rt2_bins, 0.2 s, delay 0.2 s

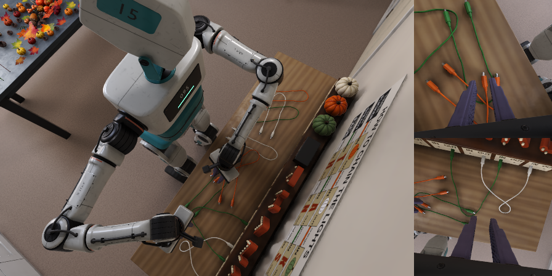R 368 -371 232, 6 0 -100, 0 -100 0, 26. L 345 -141 60, -10 -24 -97, -93 38 0, 26. Base. Camera 482 -269 1123, -24 23 -94, 84 53 -9

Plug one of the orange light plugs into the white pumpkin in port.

0 128 128 128 128 128 128 204 128 128 116 128 128 129 204 128 128 128
